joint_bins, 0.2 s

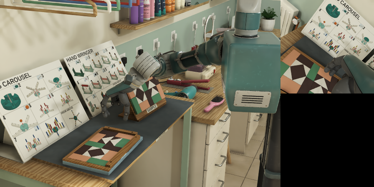R joints 60 35 -68 128 32 -110 90, 470 -58 1045, 2 2 -100, 95 -30 2, 60, tips 15 9 124, 24 84 125, 6 84 125, -10 40 66, -21 39 60. Torso joints 787. Base. Camera 245 1249 1609, 10 -93 -34, -99 -11 1

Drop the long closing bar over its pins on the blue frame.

132 137 134 110 131 146 109 160 128 128 128 128 128 128 128 128 128 128 128 128 128 128 128 128 128 128 128
